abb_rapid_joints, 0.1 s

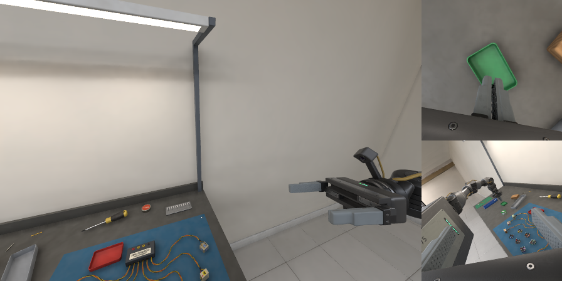R joints 52 47 -6 125 -59 41 -72, 397 -174 461, -11 99 -7, 96 9 -28, 110. L joints 78 90 -101 43 -63 10 -55, 230 896 72, 5 21 -98, 97 -23 0, 4. Torso joints 780. Base. Camera 143 9 669, 94 9 -32, 10 -99 0
T_ROB_R: MoveAbsJ [51.8,47.4,-5.8,124.6,-59.4,41.1,-71.8], vmax, fine, tool0;
T_ROB_R: g_MoveTo 110.0;
T_ROB_L: MoveAbsJ [77.9,89.8,-101.4,43.3,-63.1,10.0,-55.0], vmax, fine, tool0;
T_ROB_L: g_MoveTo 3.6;
Set_torso [780.4];
Set_base [0.0,0.0,0.0];

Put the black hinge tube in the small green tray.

T_ROB_R: MoveAbsJ [51.8,47.3,-5.9,124.6,-59.4,41.1,-71.8], vmax, fine, tool0;
T_ROB_L: MoveAbsJ [73.9,88.3,-104.1,43.3,-57.9,13.7,-51.3], vmax, fine, tool0;
T_ROB_L: g_MoveTo 0.2;
